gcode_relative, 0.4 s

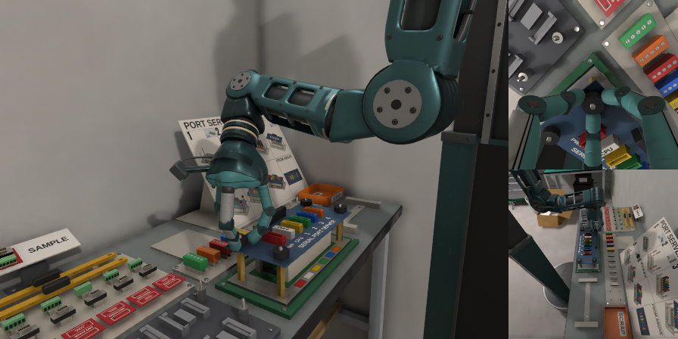R 254 -216 91, 0 0 -100, -65 -76 0, 24, tips 0 -20 153, 17 10 153, -17 10 153. Base. Camera 415 270 320, -35 -91 -22, -93 37 -3

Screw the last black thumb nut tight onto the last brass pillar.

G91 G1 X0.6 Y-0.2 Z0.1 A-0.1 B-0.1 C-17.2 S4.6
M100 (thumb) 0.0 16.5 -9.3
M100 (index) -20.5 -11.9 -13.7
M100 (middle) 20.7 -11.5 -13.4
